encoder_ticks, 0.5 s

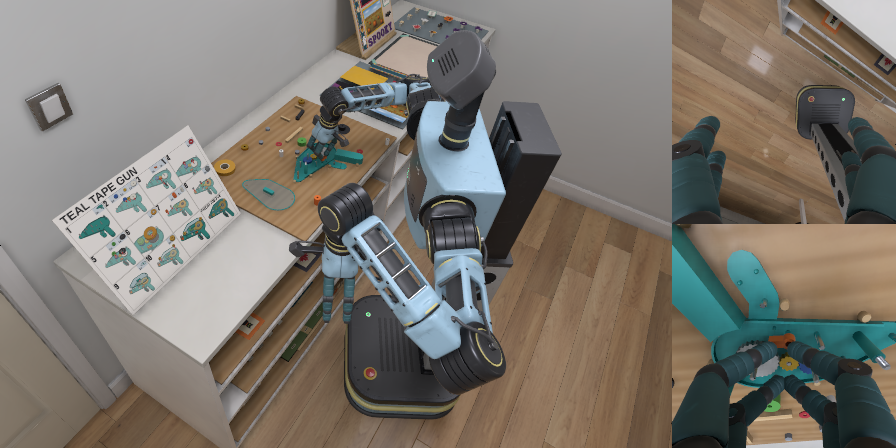R joints -23 65 16 134 -126 96 162, 358 -374 49, 17 -14 -97, 64 77 0, 8, tips 18 -14 130, 19 11 129, -19 6 130, -19 -6 131. L joints 168 85 -131 127 -62 115 -44, 302 330 297, 0 0 -100, 0 -100 0, 112, tips 19 66 131, 19 -66 131, -19 -66 131, -19 66 131. Torso joints 648. Base. Camera 340 848 1064, -3 -66 -75, -100 -2 6
1788,2782,2228,3571,619,3136,3888,8,18,-14,130,19,11,129,-19,6,130,-19,-6,131,3964,3017,553,3497,1347,3359,1552,112,19,66,131,19,-66,131,-19,-66,131,-19,66,131,648,0,0,2048

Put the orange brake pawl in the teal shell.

1783,2778,2209,3564,600,3118,3888,5,18,-12,130,19,9,129,-19,-1,127,-19,0,128,3964,3017,553,3497,1347,3359,1552,112,19,66,131,19,-66,131,-19,-66,131,-19,66,131,648,0,0,2048
